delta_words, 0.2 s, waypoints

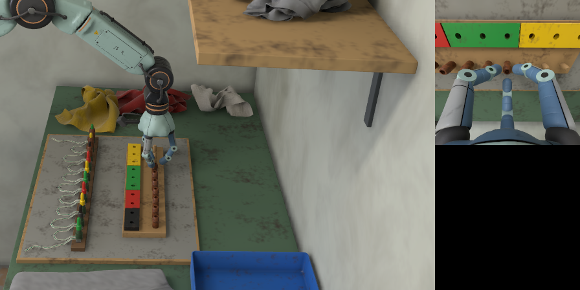R -86 989 1618, 1 100 0, 42 0 91, 22, tips 0 -20 146, 17 9 146, -16 9 146. Base. Camera 1861, 4 50 87, 100 -8 0

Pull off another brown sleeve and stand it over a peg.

R left 20 up 12 away 5 ccw 1 open 2t500499500i501501500m498501500 B500500500
